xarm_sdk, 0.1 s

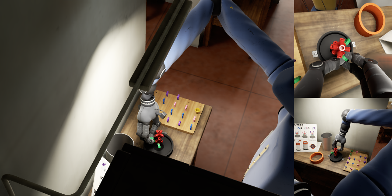R 604 47 53, -22 24 -95, 17 96 21, 0, tips 0 -6 174, 15 11 177, -15 8 175. Camera 110 1013 1655, 30 -56 -78, -87 -49 2
arm.set_servo_cartesian([603.5, 47.1, 53.4, 167.6, -14.4, 173.2])
arm.set_gripper_position(0)
arm.move_thumb(0.0, -5.9, 174.0)
arm.move_index(15.2, 10.9, 177.2)
arm.move_middle(-15.2, 8.4, 175.4)

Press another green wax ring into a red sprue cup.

arm.set_servo_cartesian([603.4, 47.1, 53.7, 167.6, -14.4, 173.2])
arm.set_gripper_position(65)
arm.move_thumb(0.0, -17.8, 176.1)
arm.move_index(15.2, 20.2, 178.3)
arm.move_middle(-15.2, 15.2, 177.3)
